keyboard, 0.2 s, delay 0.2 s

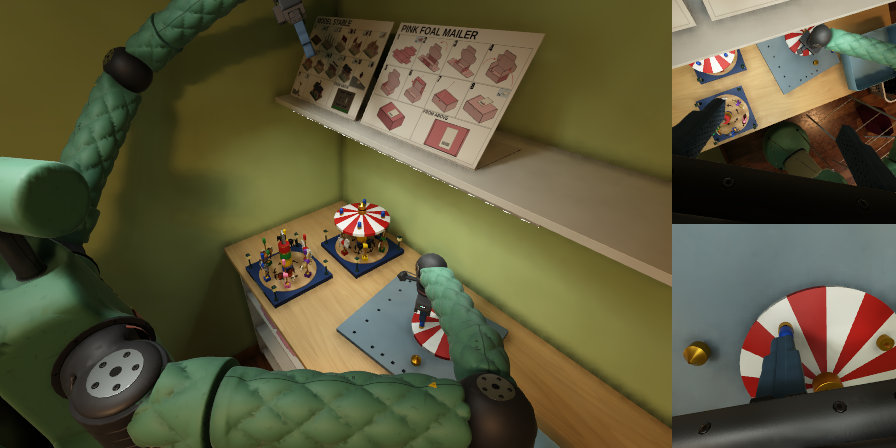R 245 881 720, 0 100 1, 41 0 91, 0. L -68 136 920, 33 94 -12, 6 -15 -99, 110. Base. Camera 968, -2 58 82, 100 4 0

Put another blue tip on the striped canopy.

R> d12 f6 w40 z31
